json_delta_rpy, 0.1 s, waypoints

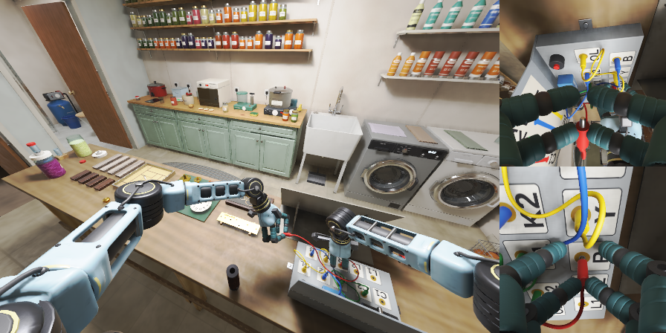R 531 -200 73, 1 -24 -97, 100 -9 3, 27, tips 19 -22 131, 19 22 131, -19 9 128, -19 -9 127. L 494 19 174, -14 -59 -80, 97 -23 0, 4, tips 19 11 109, 19 -10 109, -19 -11 110, -19 11 110. Base. Camera 138 27 729, 77 25 -59, 30 -95 0

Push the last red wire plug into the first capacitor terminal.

{"right": {"position": {"x": 0.2, "y": -0.2, "z": -1.0}, "rotation": {"roll": 0.1, "pitch": 0.1, "yaw": 0.0}, "index": {"index_x": 0.0, "index_y": 0.0, "index_z": 0.1}, "middle": {"middle_x": 0.0, "middle_y": -7.3, "middle_z": -3.2}, "ring": {"ring_x": 0.0, "ring_y": 6.8, "ring_z": -3.0}}, "left": {"position": {"x": 0.6, "y": -0.4, "z": -0.2}, "rotation": {"roll": 0.0, "pitch": 0.1, "yaw": 0.0}, "grip": 0.05, "thumb": {"thumb_x": 0.0, "thumb_y": -0.1, "thumb_z": 0.0}, "index": {"index_x": 0.0, "index_y": -0.8, "index_z": 0.4}, "middle": {"middle_x": 0.0, "middle_y": 7.2, "middle_z": -4.6}, "ring": {"ring_x": 0.0, "ring_y": -7.5, "ring_z": -5.3}}, "base": {"forward": 0.0, "left": -0.3, "turn_left": 0.0}}
